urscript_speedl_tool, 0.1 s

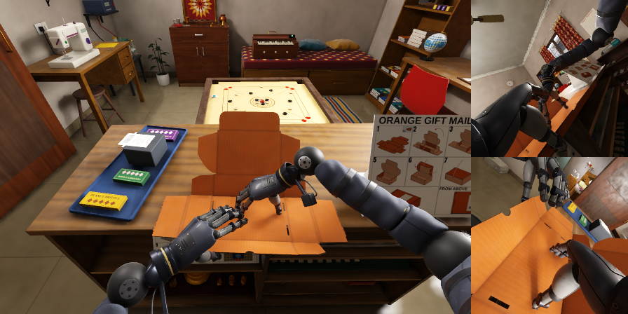R 72 540 390, -3 100 2, -100 -3 1, 96, tips 15 -12 123, 22 106 124, 3 107 125, -13 107 122, -28 104 102. L -15 483 271, 62 64 45, -51 77 -39, 96, tips 15 12 123, 21 -106 124, 4 -106 125, -12 -107 122, -28 -104 102. Base. Head 0 40. Camera 555, 0 64 77, 100 0 0

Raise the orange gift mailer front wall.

speedl(in_tool([0.000, 0.000, 0.000, 0.00, 0.00, 0.00]), a=5) # right
rq_move(0) # right
set_thumb([0.000, 0.000, 0.000]) # right
set_index([0.000, 0.000, 0.000]) # right
set_middle([0.000, 0.000, 0.000]) # right
set_ring([0.000, 0.000, 0.000]) # right
set_little([0.000, 0.000, 0.000]) # right
speedl(in_tool([-0.104, -0.111, 0.015, -0.26, -0.47, -0.42]), a=5) # left
rq_move(23) # left
set_thumb([0.000, 0.000, 0.000]) # left
set_index([0.000, 0.000, 0.000]) # left
set_middle([0.000, 0.000, 0.000]) # left
set_ring([0.000, 0.000, 0.000]) # left
set_little([0.000, 0.000, 0.000]) # left
set_base([0.000, 0.000, 0.00])
set_head([0.00, 0.00])
